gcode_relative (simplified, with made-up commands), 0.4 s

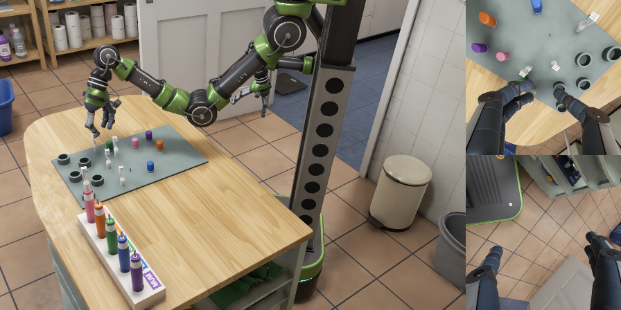R 184 -220 760, 36 0 -93, 93 0 36, 126, tips 0 -75 146, 12 74 147, -12 74 147. L 629 381 967, -2 -5 -100, 31 95 -5, 31, tips 0 25 145, 12 -24 147, -12 -23 147. Base. Camera 103 1579 1806, 6 -80 -59, -99 -12 6

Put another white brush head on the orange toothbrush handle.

T1 G91 G1 X-0.1 Y-0.4 Z-0.1
T2 G91 G1 X-13.6 Y-26.1 Z-22.3 A-0.3 B0.0 C0.3 S31.0
